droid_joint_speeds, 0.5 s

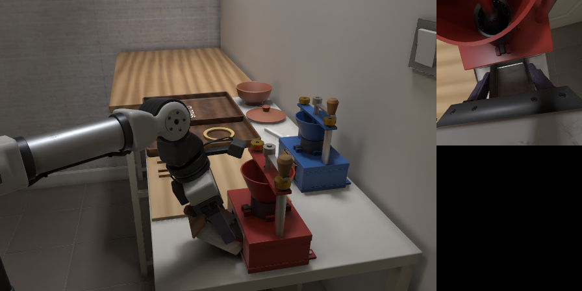R joints 67 86 -93 111 -107 68 32, 779 -65 905, 39 11 -91, 26 -97 0, 77. Torso joints 662. Camera 810 -623 1328, -6 90 -44, 100 6 -1

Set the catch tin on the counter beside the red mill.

[0.09, 0.01, 0.00, 0.12, -0.01, 0.01, 0.03, 0.40, 0.000]
